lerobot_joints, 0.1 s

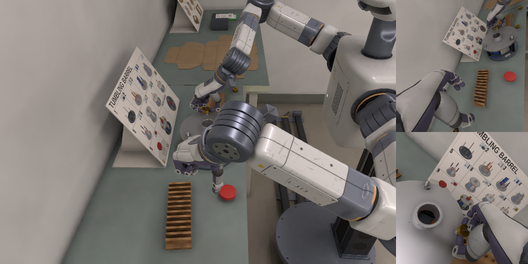R joints 112 27 -110 111 -113 71 -91, 547 -48 116, 1 0 -100, 100 2 1, 14, tips 17 25 107, 18 65 109, 6 43 74, -10 40 66, -21 39 60. L joints 125 74 -99 85 117 -84 -29, 511 418 285, -1 0 -100, -70 71 0, 63, tips 15 -8 124, 23 -86 126, 6 -85 126, -10 -41 66, -22 -39 59. Torso joints 626. Base. Camera 455 856 771, 11 -77 -63, -99 -10 -5
{"right_j1.pos": 112.2, "right_j2.pos": 27.5, "right_j3.pos": -109.5, "right_j4.pos": 111.2, "right_j5.pos": -113.3, "right_j6.pos": 70.5, "right_j7.pos": -91.2, "right_grip.pos": 15, "right_thumb_x.pos": 17.1, "right_thumb_y.pos": 24.8, "right_thumb_z.pos": 106.8, "right_index_x.pos": 17.7, "right_index_y.pos": 65.0, "right_index_z.pos": 108.8, "right_middle_x.pos": 6.1, "right_middle_y.pos": 43.4, "right_middle_z.pos": 73.9, "right_ring_x.pos": -9.9, "right_ring_y.pos": 40.3, "right_ring_z.pos": 66.2, "right_little_x.pos": -21.0, "right_little_y.pos": 38.7, "right_little_z.pos": 59.5, "left_j1.pos": 125.1, "left_j2.pos": 73.9, "left_j3.pos": -98.6, "left_j4.pos": 85.4, "left_j5.pos": 117.0, "left_j6.pos": -84.0, "left_j7.pos": -29.1, "left_grip.pos": 66, "left_thumb_x.pos": 15.1, "left_thumb_y.pos": -7.7, "left_thumb_z.pos": 124.5, "left_index_x.pos": 23.3, "left_index_y.pos": -86.1, "left_index_z.pos": 125.5, "left_middle_x.pos": 6.2, "left_middle_y.pos": -85.5, "left_middle_z.pos": 125.9, "left_ring_x.pos": -9.9, "left_ring_y.pos": -40.7, "left_ring_z.pos": 65.6, "left_little_x.pos": -21.6, "left_little_y.pos": -39.0, "left_little_z.pos": 59.1, "t1.pos": 625.6, "forward.pos": 0.0, "left.pos": 0.0, "turn_left.pos": 0.0}

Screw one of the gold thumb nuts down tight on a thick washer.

{"right_j1.pos": 112.3, "right_j2.pos": 25.1, "right_j3.pos": -109.3, "right_j4.pos": 110.3, "right_j5.pos": -112.1, "right_j6.pos": 75.5, "right_j7.pos": -83.6, "right_grip.pos": 0, "right_thumb_x.pos": 18.1, "right_thumb_y.pos": 34.8, "right_thumb_z.pos": 102.8, "right_index_x.pos": 19.7, "right_index_y.pos": 56.0, "right_index_z.pos": 102.8, "right_middle_x.pos": 6.1, "right_middle_y.pos": 43.5, "right_middle_z.pos": 70.9, "right_ring_x.pos": -9.9, "right_ring_y.pos": 40.3, "right_ring_z.pos": 63.2, "right_little_x.pos": -21.0, "right_little_y.pos": 39.7, "right_little_z.pos": 57.5, "left_j1.pos": 125.2, "left_j2.pos": 73.9, "left_j3.pos": -98.6, "left_j4.pos": 85.6, "left_j5.pos": 117.0, "left_j6.pos": -84.0, "left_j7.pos": -29.0, "left_grip.pos": 66, "left_thumb_x.pos": 15.2, "left_thumb_y.pos": -7.1, "left_thumb_z.pos": 124.4, "left_index_x.pos": 23.3, "left_index_y.pos": -86.4, "left_index_z.pos": 125.6, "left_middle_x.pos": 6.2, "left_middle_y.pos": -85.6, "left_middle_z.pos": 125.9, "left_ring_x.pos": -10.0, "left_ring_y.pos": -40.8, "left_ring_z.pos": 65.5, "left_little_x.pos": -21.4, "left_little_y.pos": -39.0, "left_little_z.pos": 59.1, "t1.pos": 625.6, "forward.pos": 0.1, "left.pos": 0.0, "turn_left.pos": 0.0}
